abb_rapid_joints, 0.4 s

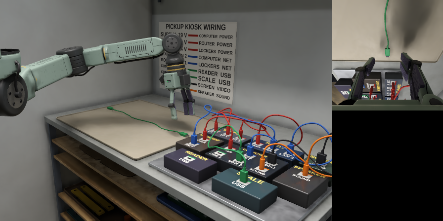R joints -38 95 81 87 78 90 -141, 787 -97 888, 0 -19 -98, 100 2 0, 66. Torso joints 615. Base. Camera 36 -839 1207, 65 71 -28, 74 -67 -1
MoveAbsJ [-38.4,95.3,81.4,87.0,78.2,90.5,-140.9], vmax, fine, tool0;
g_MoveTo 65.8;
Set_torso [614.9];
Set_base [0.0,0.0,0.0];

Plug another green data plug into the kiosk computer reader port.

MoveAbsJ [-38.6,94.6,82.2,87.3,78.9,89.7,-140.7], vmax, fine, tool0;
g_MoveTo 53.8;
